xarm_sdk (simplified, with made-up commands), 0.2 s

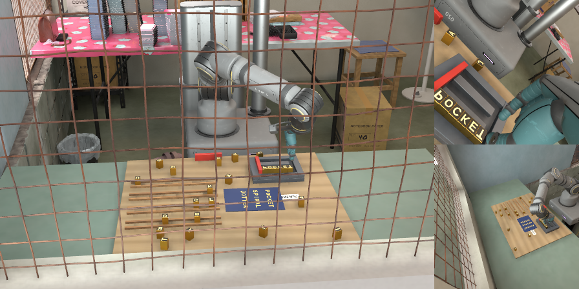R 408 172 86, -1 2 -100, -100 4 1, 10, tips 13 23 104, 13 56 105, 5 36 61. Base. Camera 1625 -118 743, -89 7 -45, 8 100 -1
arm.set_servo_cartesian([407.9, 172.4, 86.5, 179.2, 1.4, -92.4])
arm.set_gripper_position(108)
arm.move_thumb(12.8, 23.0, 104.2)
arm.move_index(13.0, 55.5, 105.4)
arm.move_middle(5.3, 36.2, 61.4)
base.move(0.0, 0.0, 0.0)

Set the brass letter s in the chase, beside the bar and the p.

arm.set_servo_cartesian([407.7, 172.6, 88.5, 179.1, 1.4, -92.4])
arm.set_gripper_position(113)
arm.move_thumb(12.9, 22.8, 104.3)
arm.move_index(12.6, 54.9, 105.3)
arm.move_middle(5.1, 36.6, 62.5)
base.move(-0.1, -0.1, 0.0)
